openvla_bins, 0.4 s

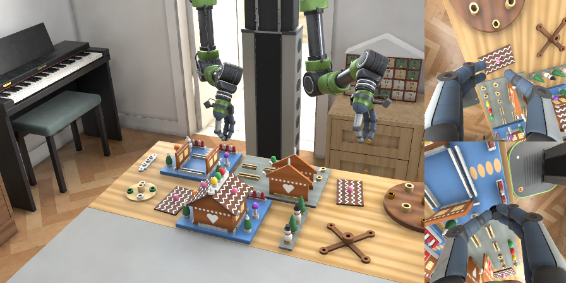R 48 -23 1808, 9 86 50, 55 -46 69, 7, tips 0 -13 145, 12 10 146, -12 12 147. L 489 -16 1529, 11 95 29, -66 29 -70, 30, tips 0 24 145, 12 -23 146, -12 -24 147. Base. Camera 951, -7 -88 -48

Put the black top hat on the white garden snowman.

62 109 143 133 128 126 0 128 128 128 128 128 128 128 128 128 128 128 128 128 128 128 61 128 128 128 128 128 128 128 128 128 128 128 128
